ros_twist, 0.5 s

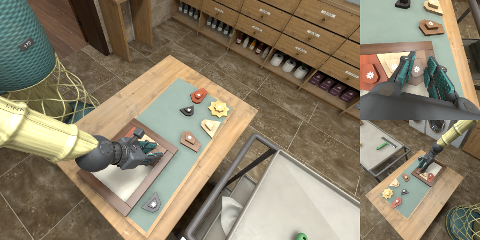R 812 -178 69, 36 49 -79, 80 -60 0, 31. Camera 944 -376 676, -13 51 -85, 93 36 7

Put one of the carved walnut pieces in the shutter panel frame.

twist: {linear: {x: 0.005, y: 0.004, z: -0.013}, angular: {x: 0.00, y: 0.00, z: 0.00}}
gripper: {position: 0.021}
